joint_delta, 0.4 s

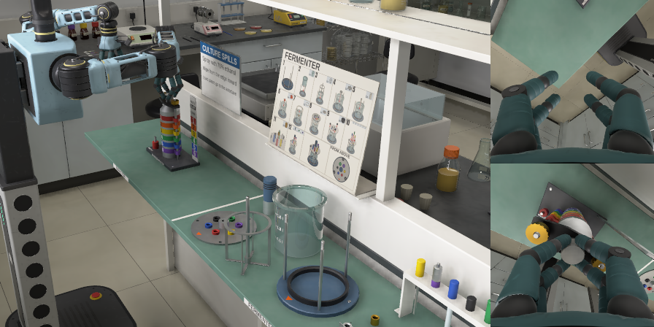R joints 93 1 -88 70 -88 92 -50, 481 64 254, 0 0 -100, 50 -87 0, 4, tips 19 -9 130, 19 11 130, -19 11 130, -19 -10 130. L joints 125 82 -109 128 -77 100 -92, 357 314 310, -1 0 -100, -74 -67 1, 36, tips 18 26 131, 19 -26 131, -19 -25 131, -19 25 131. Torso joints 757. Base. Camera -371 -1920 925, 47 79 -41, 86 -51 0

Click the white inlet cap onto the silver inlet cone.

R502500501499501502499507t500495500i500505500m500505500r500495500 L500499500499500500500500i500499500m500500500r500500500 B500500500
